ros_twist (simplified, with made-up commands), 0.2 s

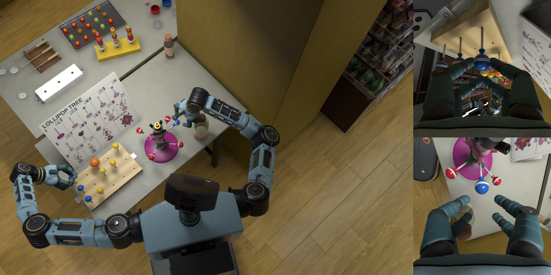R 519 -80 234, 17 22 -96, 90 36 24, 40, tips 18 -28 131, 19 28 131, -19 27 131, -19 -27 131. L 405 428 116, -2 -72 -69, 100 -3 0, 20, tips 19 17 130, 19 -19 131, -19 -5 126, -19 5 126. Base. Camera -233 55 1897, 36 -11 -93, -24 -97 3

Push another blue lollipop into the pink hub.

right_twist: {linear: {x: 0.000, y: 0.000, z: 0.000}, angular: {x: 0.00, y: 0.00, z: 0.00}}
right_gripper: {position: 0.040}
right_thumb: {thumb_x: 0.000, thumb_y: 0.000, thumb_z: 0.000}
right_index: {index_x: 0.000, index_y: 0.000, index_z: 0.000}
right_middle: {middle_x: 0.000, middle_y: 0.000, middle_z: 0.000}
right_ring: {ring_x: 0.000, ring_y: 0.000, ring_z: 0.000}
left_twist: {linear: {x: 0.022, y: -0.032, z: 0.182}, angular: {x: 0.04, y: 0.12, z: 0.10}}
left_gripper: {position: 0.005}
left_thumb: {thumb_x: 0.000, thumb_y: 0.000, thumb_z: 0.000}
left_index: {index_x: 0.000, index_y: 0.000, index_z: 0.000}
left_middle: {middle_x: 0.000, middle_y: 0.000, middle_z: 0.000}
left_ring: {ring_x: 0.000, ring_y: 0.000, ring_z: 0.000}
cmd_vel: {linear: {x: 0.000, y: 0.000}, angular: {z: 0.00}}
